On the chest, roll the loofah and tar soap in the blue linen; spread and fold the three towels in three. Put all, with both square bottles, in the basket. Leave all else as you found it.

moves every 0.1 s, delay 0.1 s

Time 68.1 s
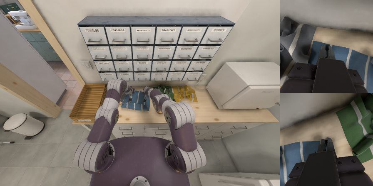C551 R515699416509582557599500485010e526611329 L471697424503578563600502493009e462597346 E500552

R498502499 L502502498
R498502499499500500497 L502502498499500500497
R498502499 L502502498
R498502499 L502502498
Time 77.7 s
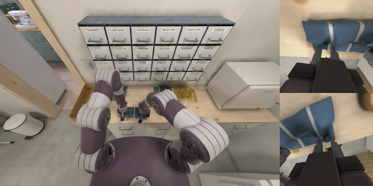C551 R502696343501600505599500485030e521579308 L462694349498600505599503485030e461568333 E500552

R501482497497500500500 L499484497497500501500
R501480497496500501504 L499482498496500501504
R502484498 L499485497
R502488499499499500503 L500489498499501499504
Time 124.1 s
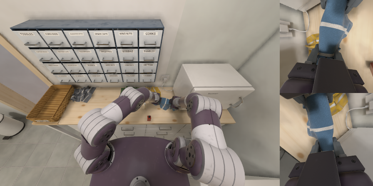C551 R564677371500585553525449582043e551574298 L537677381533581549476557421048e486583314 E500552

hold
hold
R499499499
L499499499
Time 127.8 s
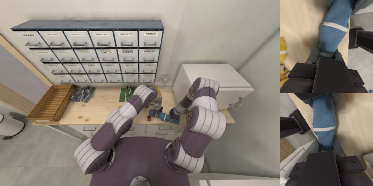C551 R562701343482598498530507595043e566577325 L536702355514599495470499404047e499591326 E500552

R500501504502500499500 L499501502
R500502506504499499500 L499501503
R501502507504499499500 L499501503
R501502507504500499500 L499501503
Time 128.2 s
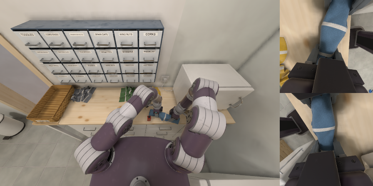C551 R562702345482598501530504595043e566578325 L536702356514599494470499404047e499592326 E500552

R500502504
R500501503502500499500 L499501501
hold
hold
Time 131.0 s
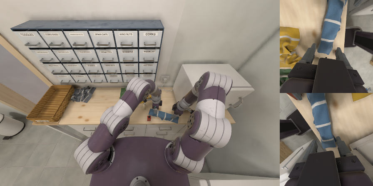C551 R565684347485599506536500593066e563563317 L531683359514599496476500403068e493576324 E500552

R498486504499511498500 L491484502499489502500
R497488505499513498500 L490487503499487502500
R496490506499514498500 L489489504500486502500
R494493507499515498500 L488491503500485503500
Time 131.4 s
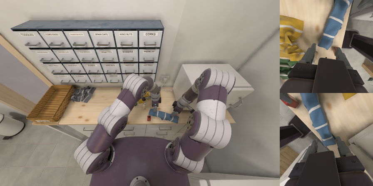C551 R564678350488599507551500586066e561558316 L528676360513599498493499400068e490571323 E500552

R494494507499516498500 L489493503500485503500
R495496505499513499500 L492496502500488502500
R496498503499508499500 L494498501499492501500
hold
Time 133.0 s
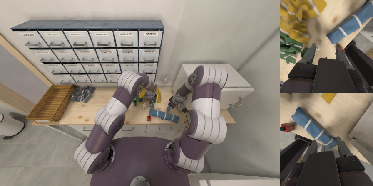C551 R559676358496599510582498557066e554557319 L516673368505600507543504410068e485567324 E500552

R494500508501508499500 L487500508502486501500
R493500508501508499500 L488500509503487501500
R493500508502508500500 L488500509502487501500
R493500509502508500500 L489500508502486500500
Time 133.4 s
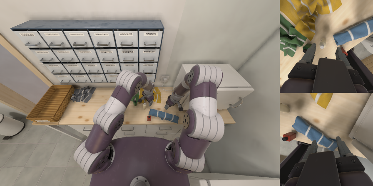C551 R557676361499599512589496546066e552558321 L511674373502599511560508421068e483568325 E500552

R493500509501508500500 L490500508502486499500
R492500509501508500496 L490500508502487499495
R492500510501507501500 L490501507502487499500
R492501510502507501494 L491501507502486498495
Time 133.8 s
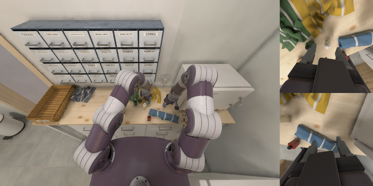C551 R554677366500599514594495535062e550559323 L506674377500599514576509435063e482568327 E500552

R492501511502508501500 L491502506502485498500
R491502511502508501495 L491502506502485498494
R490503511502507501500 L492503506502486498500
R490503513503507502494 L492505505502485497494
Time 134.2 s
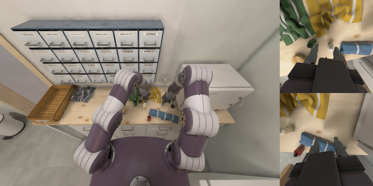C551 R551678370500599516597496524051e548561325 L503675379500599516587508452052e480569328 E500552

R490505513503507502500 L492506505502485497500
R491505513502507501495 L492506505502486498494
R491506513502506501500 L493507506502487498500
R491507514502506501495 L494509507502488497495
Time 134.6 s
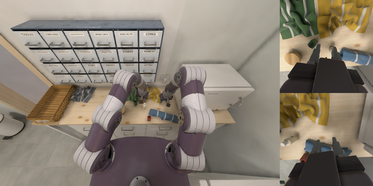C551 R546681377500598519599498512040e545565329 L500679383500598519597505475040e479572330 E500552

R493509515502506501500 L495510507502489498500
R493511515501505501500 L496512508501489498500
R494516518500504501500 L496519509500490498500
R494522520501504501495 L496525512500492498495
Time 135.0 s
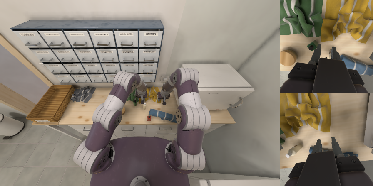C551 R543686384500598520600499504035e543572335 L498684387500598520600501493035e479578334 E500552

R496527518501503501500 L497529511501494499500
R498528514 L499529508501497499500
R499522508 L499522504
R499514503501500500500 L499513501
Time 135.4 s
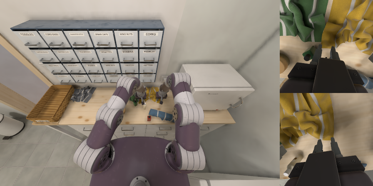C551 R542698391500598520600500500030e543584340 L497697391500598520600500500030e479589338 E500552

L499505499
R500500499
R500499499
hold
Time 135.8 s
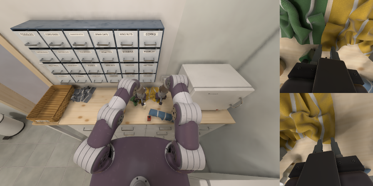C551 R542700392500598521600500500030e543586341 L497699391500598521600500500030e479590338 E500552

hold
R499500499 L500500499
R499502499 L500502499
R500504499 L501505499
R501506500 L501506499
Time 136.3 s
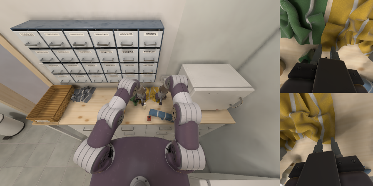C551 R542701392500598521600500500030e543587341 L497700392500598521600500500030e479592339 E500552

R501507500 L501507499
R500507499 L501507499
R500505499 L501505499
R500502499 L500503498
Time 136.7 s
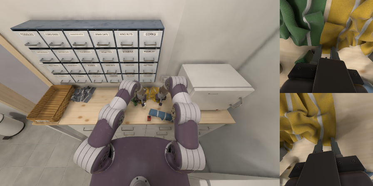C551 R542704393499598521600500500030e543589342 L498703392500598521600500500030e480594339 E500552

R500501499
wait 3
L499502498
hold
hold
R499500499500500500495 L498502498500499500495
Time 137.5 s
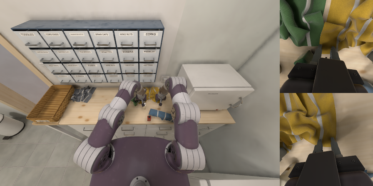C551 R543705393500598521600500500030e543590342 L498703392500598521600500500030e480594339 E500552

L497502498
R500500499500500500494 L497502498500500500494
L496502498
R499500499500500500495 L496502498499500500495
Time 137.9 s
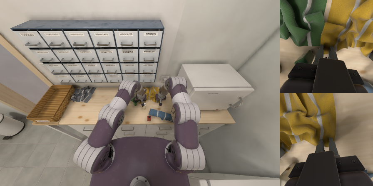C551 R542705393499598521600500500020e543590342 L497703392500598521600500500020e479594339 E500552

L496502498
R499500499500500500495 L496502499500500500495
L495502499
R499501499500500500497 L495502498500500500497
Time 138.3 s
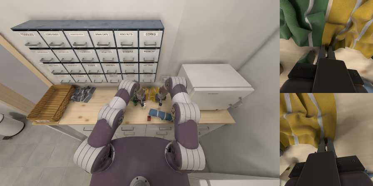C551 R542705393499598521600500501010e543590342 L496703392501598521600499500011e479594339 E500552

L496502498
R500500499500500500497 L496502499500500501497
L496502499
hold
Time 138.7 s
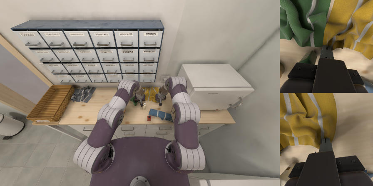C551 R542705393499598521600501501002e543590342 L495703392500598521600500500002e478594340 E500552

hold
L498502498500500500497
R499501499500500500504
hold
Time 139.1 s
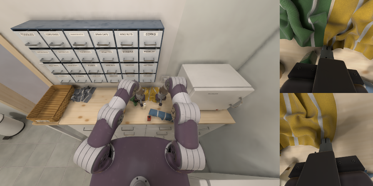C551 R542705393499598521600501501002e543590342 L495703392500598521600500500002e478593340 E500552

L499502498500500500504
hold
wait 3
R500498499 L499499498
R500494498501501500500 L499496498
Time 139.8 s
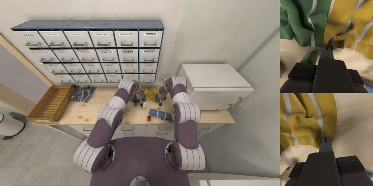C551 R542705393499598521600501501002e543590342 L495703392500598521600500500002e478593340 E500552

R500489498502501500500 L499490499501500500500
R501484497502500500500 L499484499503500500500
R502482496502500499500 L500482498503500500500
R501482497503500499500 L500483498502500500500
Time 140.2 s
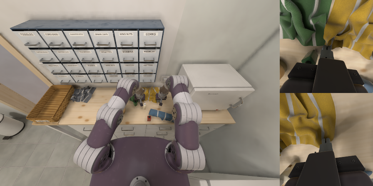C551 R543700392499597524600501500002e544584340 L495699391500597524600500500002e478588338 E500552

R501483498 L499483499502500500500
R501483499502500500500 L499484500502500500500
R501487499 L499488499502500500500
R501491498501500500500 L500491499
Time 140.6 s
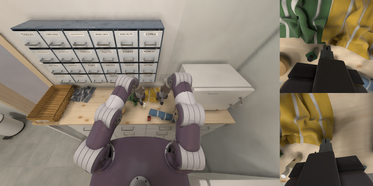C551 R544693392500596527600500500002e544578337 L495692391501596527600499500002e477582336 E500552

hold
hold
hold
L499499499
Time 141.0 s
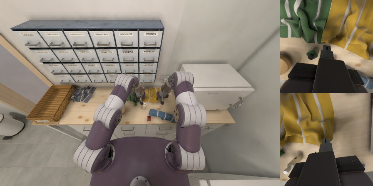C551 R544691391500596528600500500002e544577337 L495691391500596527600500500002e477581336 E500552

hold
R499498498 L499498498
R499493497 L499494497
R500487496501500500500 L499488496
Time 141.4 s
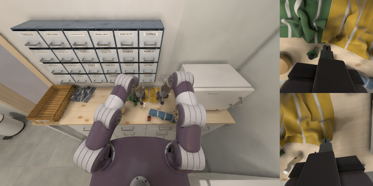C551 R544690391500596528600500500002e544576336 L495689391501596528600499500002e477580335 E500552

R501478493 L498478494501500500500
R501470491501500500500 L498469492502500500500
R501466491502500500500 L498466492502500501500
R501465492502500500500 L498466493502500501500
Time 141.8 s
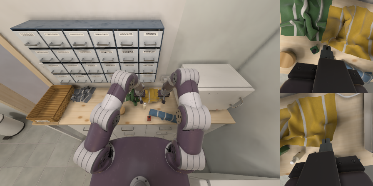C551 R545681389500595530600500500002e544569332 L494680389501595530600499500002e476573332 E500552

R501465494502500500500 L498465495502499500500
R501466496502500500500 L499465497502499500500
R501465497503500500500 L499465498503500500500
R501464497503500500500 L499465497503500500500
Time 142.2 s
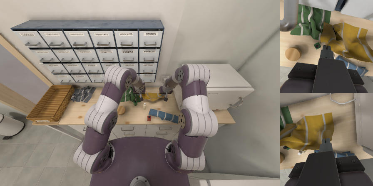C551 R545663386500594534600500500002e544556321 L494662387500594534600500500002e473559323 E500552

R501464498504500500500 L499465497504500500500
R501464498504500500500 L499464498504500500500
R501464499504500500500 L498464499504500500500
R501465499505500500500 L498465500505500500500
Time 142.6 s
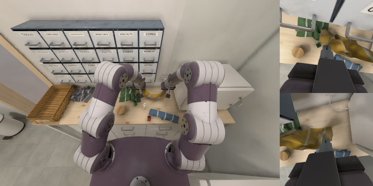C551 R546648386499592540600500500002e544547312 L493647387501592540600499500002e470551315 E500552

R500464500505500500500 L498465500505500501500
R500464499506500500500 L499464500506500501500
R501465499506500500500 L499464500506500500500
R501466500506500500500 L499465500506500500500
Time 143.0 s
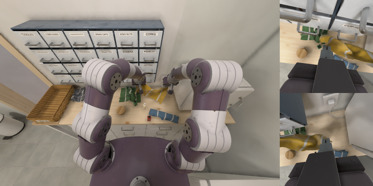C551 R547632386499588548600501500002e544541302 L493631387500588548600500500002e467544307 E500552

R500473500505500499500 L499473500505500500500
R500483500504500499500 L499484500504500500500
R500492500 L499492500
hold
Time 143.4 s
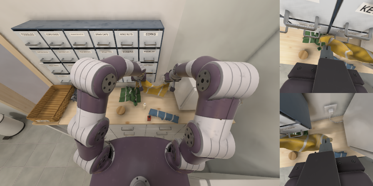C551 R547624387500585553600500500002e544538297 L493623387500585553600500500002e466541303 E500552

R499499500
hold
hold
hold
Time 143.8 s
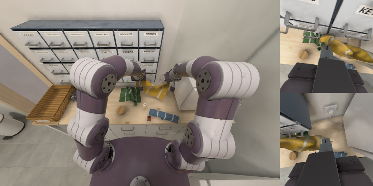C551 R547624387500585553600500500002e544538297 L493623387500585553600500500002e466541303 E500552

hold
hold
hold
hold
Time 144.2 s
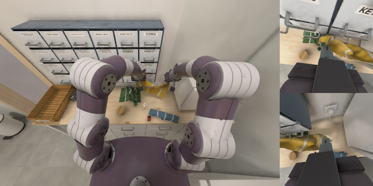C551 R547624387500585553600500500002e544538297 L493623387500585553600500500002e466541303 E500552

hold
hold
hold
hold
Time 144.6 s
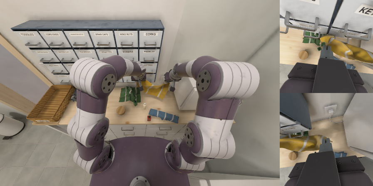C551 R547624387500585553600500500002e544538297 L493623387500585553600500500002e466541303 E500552

hold
hold
hold
hold
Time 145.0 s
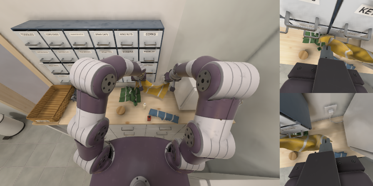C551 R547624387500585553600500500002e544538297 L493623387500585553600500500002e466541303 E500552

hold
hold
hold
hold
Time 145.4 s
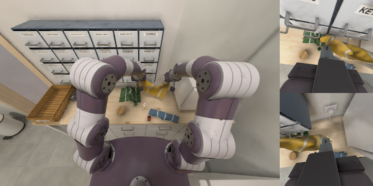C551 R547624387500585553600500500002e544538297 L493623387500585553600500500002e466541303 E500552

hold
hold
hold
hold
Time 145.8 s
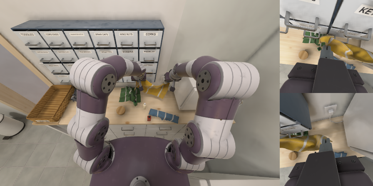C551 R547624387500585553600500500002e544538297 L493623387500585553600500500002e466541303 E500552

hold
hold
hold
hold
hold
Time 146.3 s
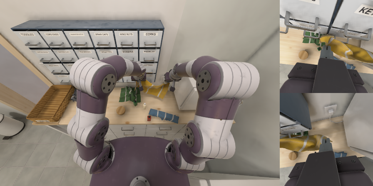C551 R547624387500585553600500500002e544538297 L493623387500585553600500500002e466541303 E500552

hold
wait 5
R501499495 L499499496
R502498492 L497499492
R503498486499500500500 L495498486499500500500
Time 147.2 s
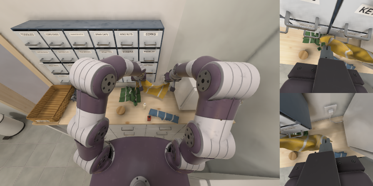C551 R547624386500585553600500500002e544538295 L493623386500585553600500500002e465540302 E500552

R504498481498500500500 L493498481498500500500
R505498480498500500500 L493498480498500500500
R505499481498500500500 L493498481
R504499485 L495498485498499500500
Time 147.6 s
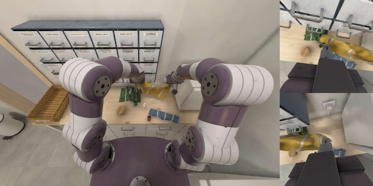C551 R549624379500586551600500500002e544536290 L490623379500586551600500500002e463537297 E500552

R503499490499500500500 L496499490
hold
hold
hold
